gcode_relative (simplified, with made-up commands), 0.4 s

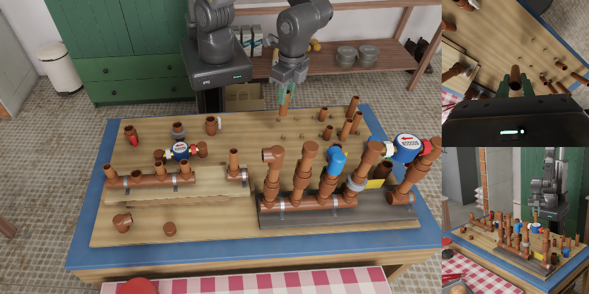R 525 99 200, 0 1 -100, -48 88 1, 23. Base. Camera 1144 -236 763, -65 14 -75, 25 97 -3

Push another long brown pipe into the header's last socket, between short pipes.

G91 G1 X15.6 Y-114.2 Z5.5 A0.2 B0.0 C-9.7 S0.1
